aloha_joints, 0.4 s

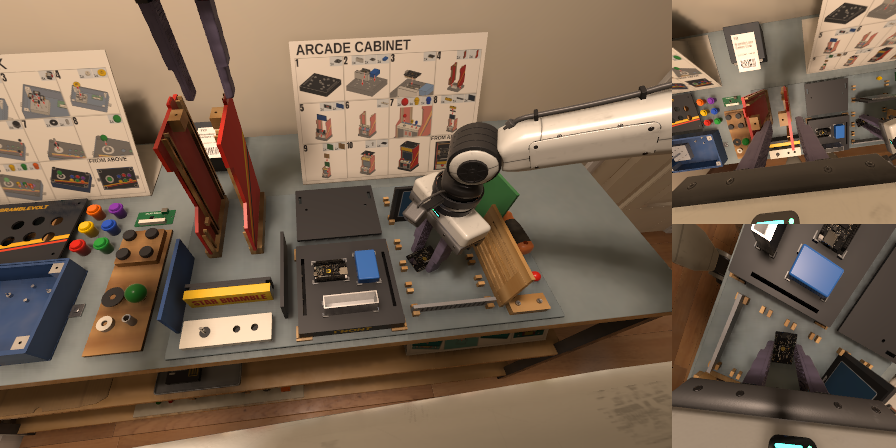R joints 98 46 -124 110 85 -62 -44, 414 -225 27, 0 0 -100, 95 31 0, 38. L joints 115 12 -108 54 -63 95 37, 572 112 311, 0 -1 -100, -3 -100 1, 44. Torso joints 385. Base. Head -8 54. Camera 142 -10 544, 58 -8 -81, -14 -99 0
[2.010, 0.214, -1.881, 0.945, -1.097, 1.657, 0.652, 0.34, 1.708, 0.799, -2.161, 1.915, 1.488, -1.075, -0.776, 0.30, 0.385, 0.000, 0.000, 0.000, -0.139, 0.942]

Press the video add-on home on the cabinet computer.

[2.009, 0.214, -1.882, 0.944, -1.097, 1.657, 0.650, 0.34, 1.786, 0.691, -2.045, 1.960, 1.603, -1.198, -0.551, 0.22, 0.385, 0.000, 0.000, 0.000, -0.140, 0.942]
